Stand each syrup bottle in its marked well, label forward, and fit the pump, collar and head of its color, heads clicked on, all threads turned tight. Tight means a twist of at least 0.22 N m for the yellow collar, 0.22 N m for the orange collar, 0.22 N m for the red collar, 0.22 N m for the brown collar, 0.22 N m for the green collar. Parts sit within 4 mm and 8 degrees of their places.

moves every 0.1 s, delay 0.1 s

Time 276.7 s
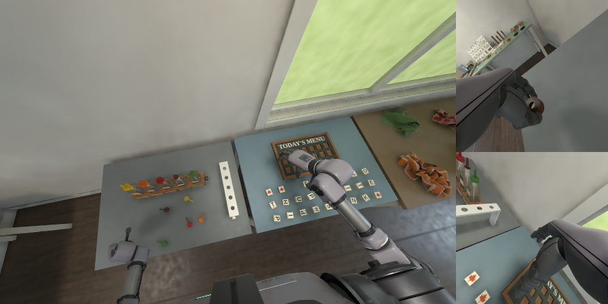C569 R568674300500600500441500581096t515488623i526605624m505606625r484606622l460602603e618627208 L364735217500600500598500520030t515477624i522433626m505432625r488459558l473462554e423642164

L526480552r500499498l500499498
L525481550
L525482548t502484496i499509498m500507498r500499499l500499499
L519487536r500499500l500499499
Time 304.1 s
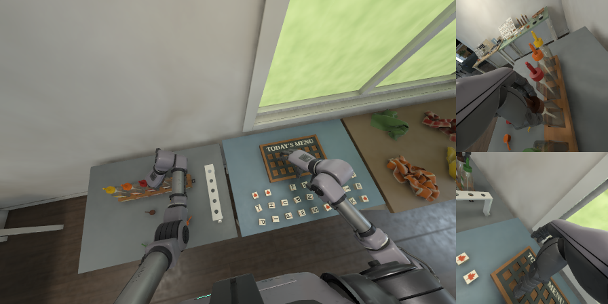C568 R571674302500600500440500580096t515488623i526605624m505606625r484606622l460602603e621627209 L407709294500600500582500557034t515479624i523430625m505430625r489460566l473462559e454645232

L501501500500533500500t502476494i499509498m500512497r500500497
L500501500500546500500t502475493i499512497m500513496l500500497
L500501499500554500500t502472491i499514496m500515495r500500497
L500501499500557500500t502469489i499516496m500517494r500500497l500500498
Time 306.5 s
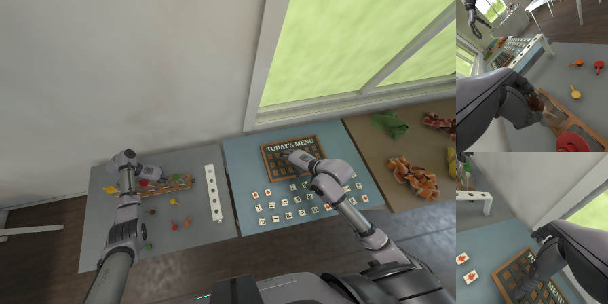C568 R571675302500600500440500580096t515488623i526605624m505606625r484606622l460602603e621627209 L407710294500600501402500521030t517475624i523430625m505431625r488458556l472461551e422637237

L501500501499526500500
L501500500499525500500t500465485i499519494r500499499l500499499
L501500500499520500500
L501500500499513500500t496465486m500517493
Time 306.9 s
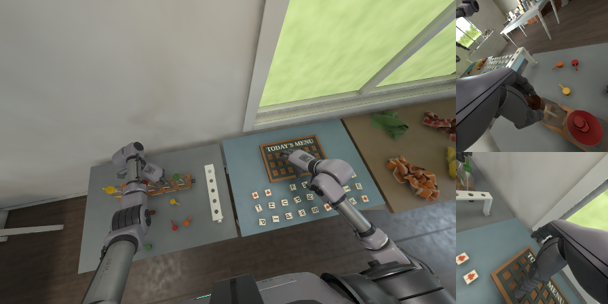C568 R571674302500600500440500580096t515488623i526605624m505606625r484606622l460602603e621627209 L407710294501600501414500552028t521474624i523429625m505433624r488457556l472460551e425633247

L500500500500494500500
hold
L499500499t494466486
hold
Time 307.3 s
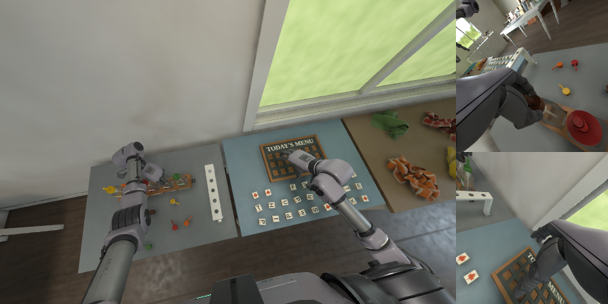C568 R571674302500600500440500580096t515488623i526605624m505606625r484606622l460602603e621627209 L407710294501600501411500546029t518474624i523429625m505432625r488457555l472460550e424633245

hold
L500500500500500500500t497482495i499510498m500509497
Lt501500500i500500501m500501500
L500499500500499501500i500499500m500499500
L500499500500497501500t500501500
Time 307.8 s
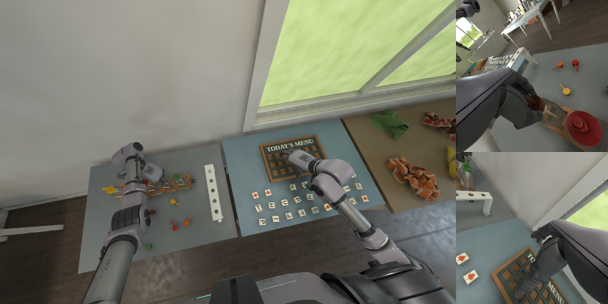C568 R571674302500600500440500580096t515488623i526605624m505606625r484606622l460602603e621627209 L407710294501600501411501546032t519476624i523428626m505432625r488457555l472460550e424634244

L500497500500489500500i500500499m500499500
L500493500500479500500t499500500i500499500m500499500
L499484500500467500500t499504499i500495500m500495500r500500501
L499474500500460500500t498509499i501490500m500491500r500502505l500501504
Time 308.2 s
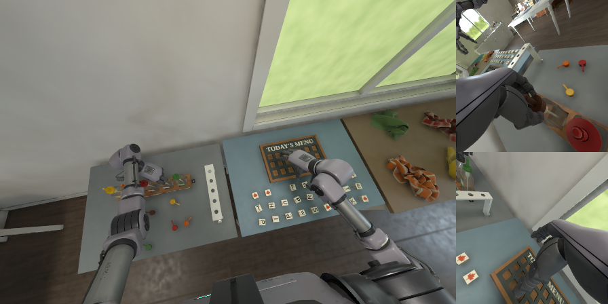C568 R571674302500600500440500580096t515488623i526605624m505606625r484606622l460602603e621627209 L407708294500600501403500526035t518478624i523427625m505430625r488457555l472460550e421638235

L499463499501455500500t498509500r500503506l500501505
L501458498501457499500t498505500i500496500m500495500r500502507l500501505
L504468490500468498500r500501505l500501504
L505483482500481499500t499500500i500502500r500500504l500501504
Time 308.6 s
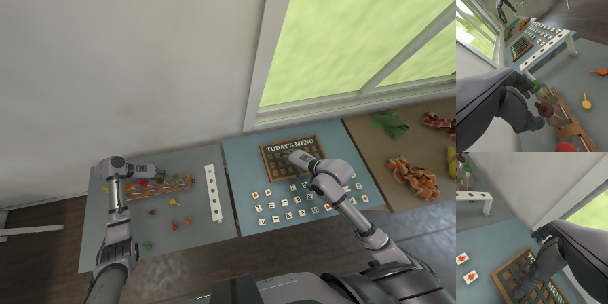C568 R571674302500600500440500580096t515488623i526605624m505606625r484606622l460602603e621627209 L407693293499600501406499467052t516486624i524418625m505421625r489460563l473461556e413642212

L508490468500483499500i500503500l500501503
L510490456500480500500
L512494449500478499500r500500501
L512501453501479499500
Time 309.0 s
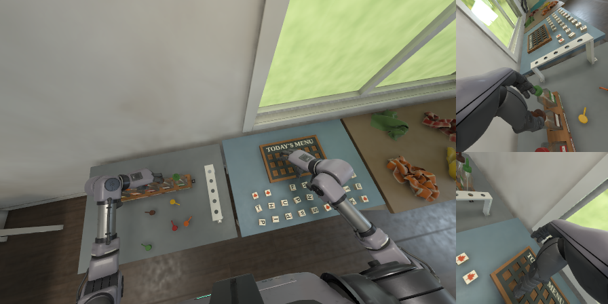C568 R571675301500600500440500580096t515488623i526605624m505606625r484606622l460602603e621627209 L410688279499600500418499443051t515486624i523421625m505421625r489460565l473462559e406639185

L509508468500484499500
L504512485500490500500
L501509498
L500505499
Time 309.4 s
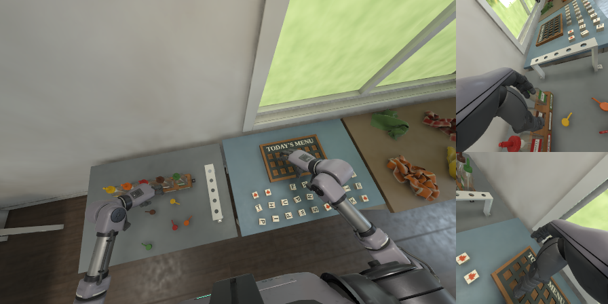C568 R571674302500600500440500580096t515488623i526605624m505606625r484606622l460602603e621627210 L413692268499600500431500428051t515486624i523421625m505421625r489460566l473462559e407636173

L500501499500500500500
L500500500
hold
R500505500e500505500 L500505500e500505501
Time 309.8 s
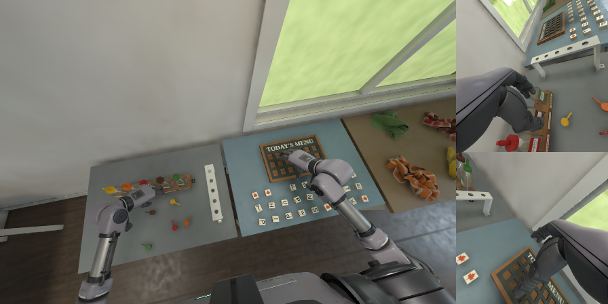C568 R571674302500600500440500580096t515488623i526605624m505606625r484606622l460602603e621627209 L413692268499600501431500427051t515486624i523421625m505421625r489460566l473462559e407636172

R500513500e500513500 L500513500e500513500
R500521500e499521500 L500521500e500521500
R500525500e497526499 L500526500e502524501
R500528500e495527498 L500528500e503525501
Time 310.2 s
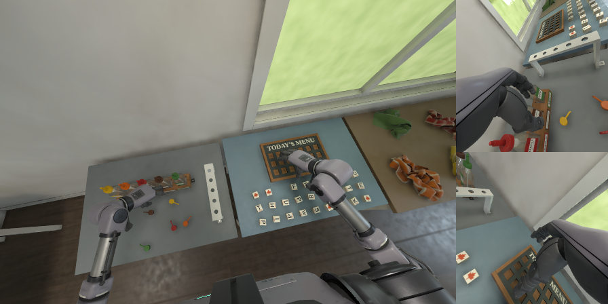C569 R569676295500600500440500580096t515488623i526605624m505606625r484606622l460602603e618629203 L411694261499600501431500427051t515486624i523421625m505421625r489460566l473462559e406637166

R500525500e497525499 L500525500e502524501
R500523500e499523500 L500522500e500522500
R500520500e501521500 L500520501e499521500
R500517500e505517502 L500517500e496519499
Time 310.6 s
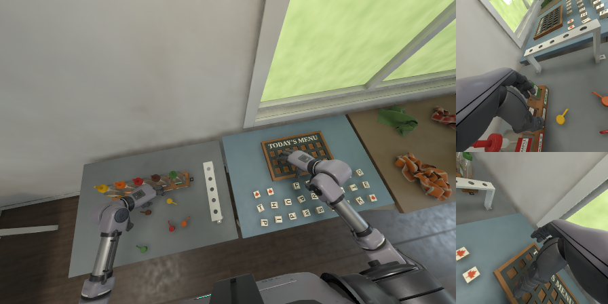C569 R568682297500600500441500581096t515488623i526605624m505606625r484606622l460602603e616634204 L410699264499600500431500428051t515486624i523421625m505421625r489460566l473462559e404642169

R500508500e507509503 L500508500e495511499
hold
hold
hold
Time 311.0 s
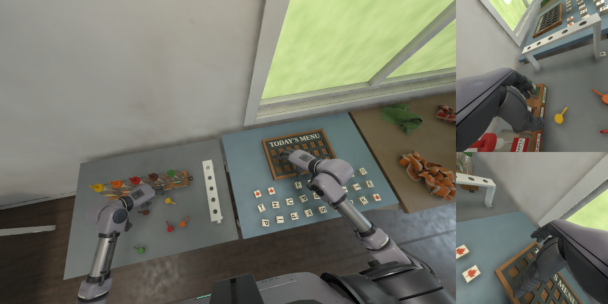C568 R575673303500600500439500579096t515488623i526605624m505606625r484606622l460602603e626625211 L418690267499600500432500427051t515486624i523421625m505421625r489460566l473462559e412634171

hold
R500500500 L500508500500494500500
L500516500500487500500
L501528499500478499500
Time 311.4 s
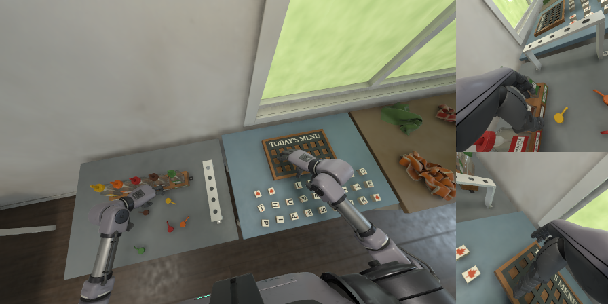C568 R575673303500600500439500579096t515488623i526605624m505606625r484606622l460602603e626626211 L418694267499600500438500421051t515486624i523421625m505421625r489460566l473462559e416636170

L500537500500471500500
L500542500500467500500
L501541500500467500500
L500542499500466500500
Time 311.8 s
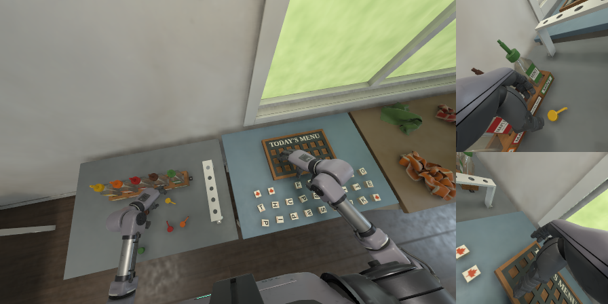C568 R575673303500600500439500579096t515488623i526605624m505606625r484606622l460602603e626626211 L418709267501600500477500403051t515486624i523421625m505421625r489460566l473462559e434643169

L500540500500468501500
L501531500500475501500
L501519501501484501500
L499509500501492501500
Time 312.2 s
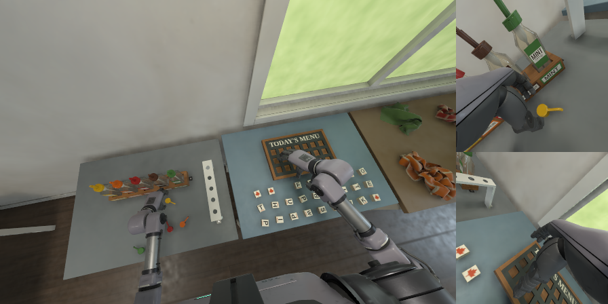C568 R575673303500600500439500579096t515488623i526605624m505606625r484606622l460602603e626626211 L418722267501600500513500401051t515486624i523421625m505421625r489460566l473462559e448647172

L500504500
hold
hold
L500504500t500498500i500501500m500501500
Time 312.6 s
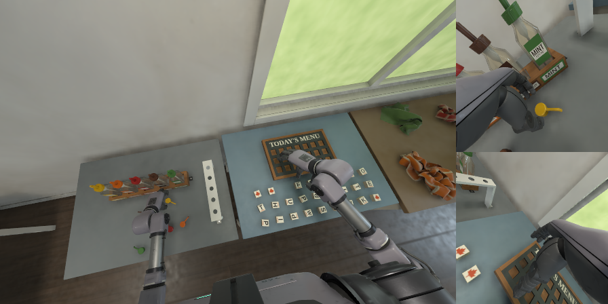C568 R575673303500600500439500579096t515488623i526605624m505606625r484606622l460602603e626626211 L418723267500600500515500401051t515486624i523421625m505421625r489460566l473462559e449647172

L499509500t500495500i500505500m500505500
L500514500499499500500
L500515500t500496500i500504500m500505500
L500513500t500497500i500504500m500505500
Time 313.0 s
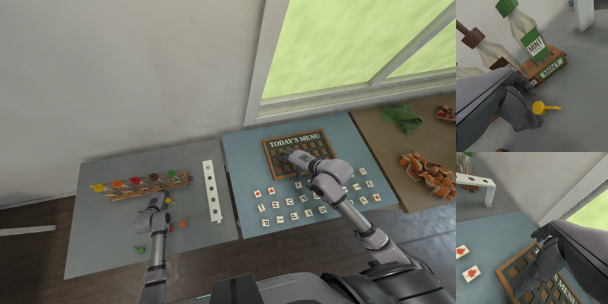C568 R575673303500600500439500579096t515488623i526605624m505606625r484606622l460602603e626626211 L418728267500600499516499401041t515482624i523426625m505426625r489460566l473462559e450648175

L500510500t500497500i500504500m500505500
Lt500497500i500504500m500505500
Lt500497500i500504500m500505500
Lt500497500i500504500m500505500
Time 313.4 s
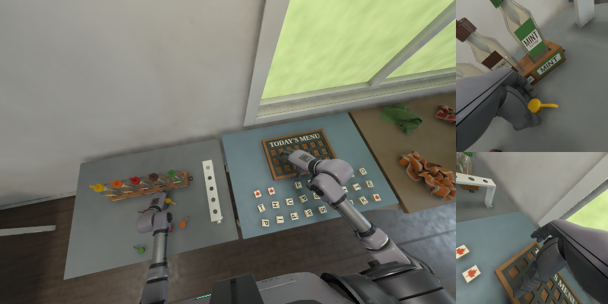C568 R575673303500600500439500579096t515488623i526605624m505606625r484606622l460602603e626626211 L418730267500600499516499401032t515478624i523430625m505432625r489460566l473462559e450648176

Lt500497500i500504500m500505500
Lt500496500i500504500m500505500
Li500504500m500505500
Lt500501500i500504500m500499500
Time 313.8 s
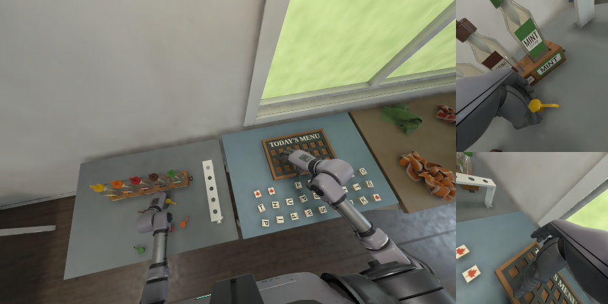C568 R575673303500600500439500579096t515488623i526605624m505606625r484606622l460602603e626626211 L418730267500600500516500401026t515476624i522435625m505437626r489460566l473462559e450648176

Lt500499500i500499500m500501499
L500496500t502475493i499510497m500512495r500500498l500500499
L500488500500501500500t505454480i498521492m500522489r500500497l500500497
L499473500500504500500t505456479i498522491m500522489r500500497
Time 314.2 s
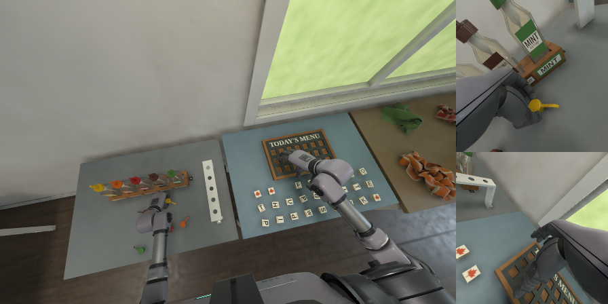C568 R575673303500600500439500579096t515488623i526605624m505606625r484606622l460602603e626626211 L418728267500600500516500401022t515473624i522436625m505437625r489460564l473462558e450648175

L498458500500508500500t506457479i498523491m500524488r500500497
L495446501500512500500t507455476i498525489m500525486r500500497l500500498
L492439502500514500500t508451471i498528487m500528484r500500497l500500498
L486436502500516500500t509447465i497530485m500531481r500500497l500500498
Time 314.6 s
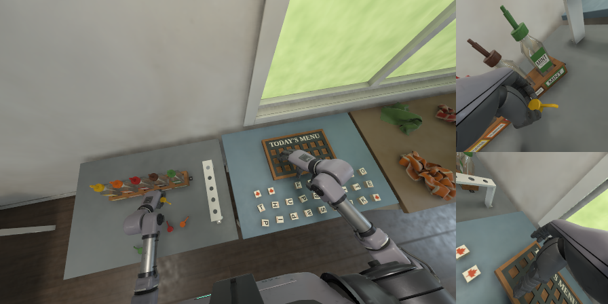C568 R575673303500600500439500579096t515488623i526605624m505606625r484606622l460602603e626626211 L416708267500600500501500400021t515472624i522436625m505437625r489460561l473462555e440645168

L480437503500516500500t509445463i497532484m500532480r500499497l500499498
L472441504500516499500r500499497l500499498
L465445507500516499500l500499498
L456454508499516499500
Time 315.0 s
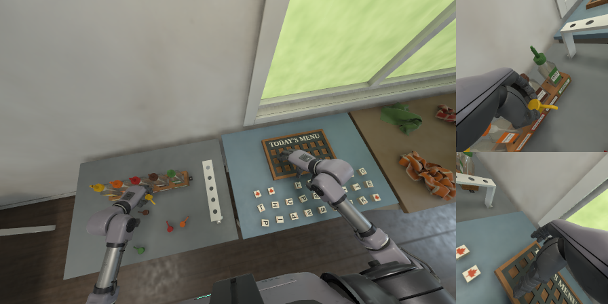C568 R575673303500600500439500579096t515488623i526605624m505606625r484606622l460602603e626625211 L406684269500600500479500402020t512472624i522437625m505437625r488459557l473461552e407628165

L449462509500516500500t513445463r500499499l500499498
L445469509500515499500
L442469510500515500500
L440469511500514500500
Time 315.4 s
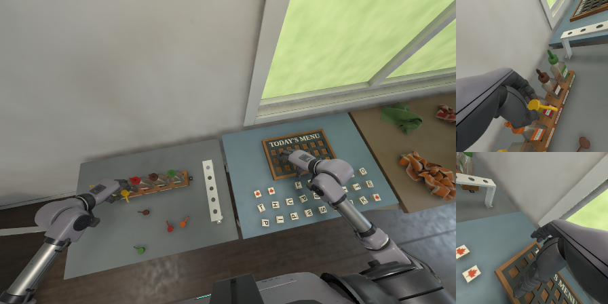C568 R575673303500600500439500579096t515488623i526605624m505606625r484606622l460602603e627625211 L384670272499600500457499410020t512472624i522437625m505437625r488458556l472460551e378592175

L441469511500514500500
L441472510500515499500t514445462r500499500
L441477510500516499500
L446497509500516500500
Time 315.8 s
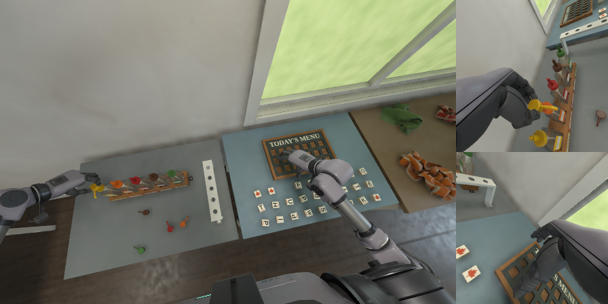C568 R575673303500600500439500579096t515488623i526605624m505606625r484606622l460602603e626626211 L359658276500600500440500420020t514473624i522437625m505438625r488457556l472460551e377596186

L455519508499515500500
L475529506499512500500
L491526504499509500500
L499516500
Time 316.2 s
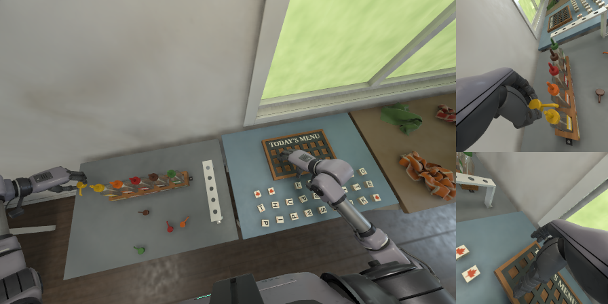C568 R575673303500600500439500579096t515488623i526605624m505606625r484606622l460602603e626626211 L346666278501600501427501432020t516473624i522437625m505439625r488457556l472460551e384609208

hold
L500501500499500501500
hold
hold
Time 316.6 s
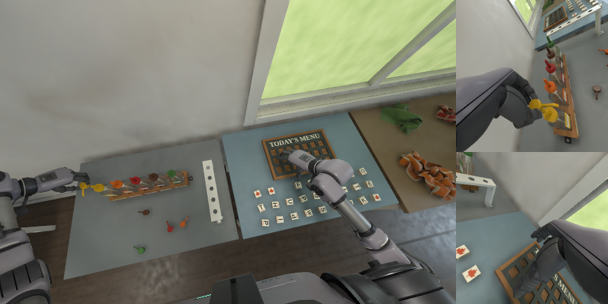C568 R575673303500600500439500579096t515488623i526605624m505606625r484606622l460602603e626626211 L347667278500600500426500433020t516473624i522437625m505439625r488457556l472460551e384610209

L501505501500502500500
L501509502500503500500
L502510503500503500500
L500508501
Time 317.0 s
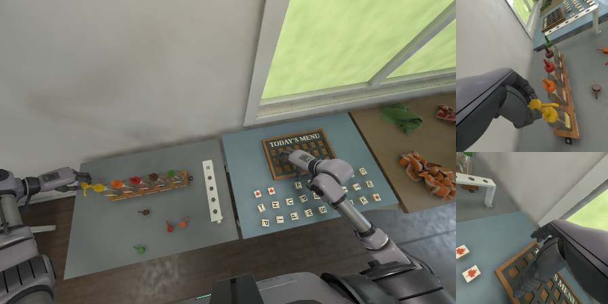C568 R575673303500600500439500579096t515488623i526605624m505606625r484606622l460602603e626626211 L347670279500600500424500435020t516473624i522437625m505439625r488457556l472460551e385611213

L500507500m500530481
L500506499
L500506500
L500508500
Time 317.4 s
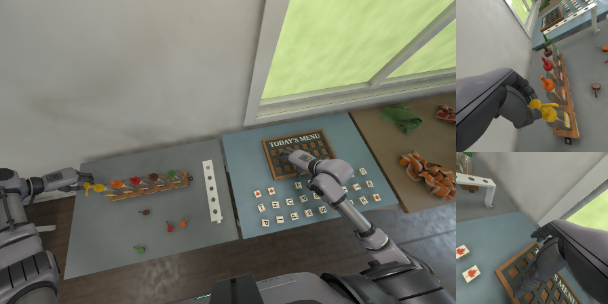C568 R575673303500600500439500579096t515488623i526605624m505606625r484606622l460602603e626626211 L347672279500600500424500435020t516473624i522437625m505439625r488457556l472460551e386612214

L501509500
hold
Lt507445463i497531485
hold
